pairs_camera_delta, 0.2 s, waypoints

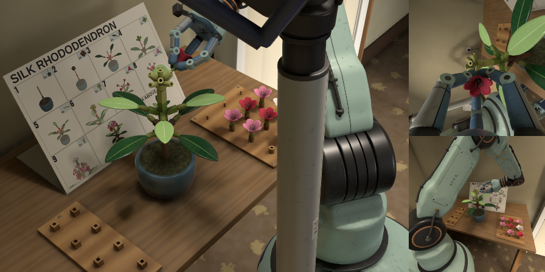R -56 -151 1236, -58 77 -28, 61 63 48, 6, tips 0 -9 145, 11 5 145, -11 5 145. Base. Camera 1016, 0 -75 -66

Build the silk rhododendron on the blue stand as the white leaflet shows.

position x=-5 y=+7 z=-2 rotation rx=-1.5 ry=-0.3 rz=+1.1 grip=-6 thumb thumb_x=+0 thumb_y=+8 thumb_z=-4 index index_x=-12 index_y=-6 index_z=-6 middle middle_x=+11 middle_y=-6 middle_z=-7
